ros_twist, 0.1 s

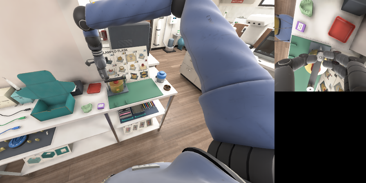R 729 50 148, 0 0 -100, 96 26 0, 15, tips 0 -20 159, 15 17 160, -15 17 161. Camera 136 -25 560, 68 -20 -71, -28 -96 0

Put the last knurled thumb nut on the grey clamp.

twist: {linear: {x: 0.000, y: 0.000, z: 0.000}, angular: {x: 0.00, y: 0.01, z: 0.12}}
gripper: {position: 0.018}
thumb: {thumb_x: 0.000, thumb_y: -0.011, thumb_z: 0.000}
index: {index_x: 0.000, index_y: 0.015, index_z: -0.005}
middle: {middle_x: 0.000, middle_y: 0.015, middle_z: -0.005}
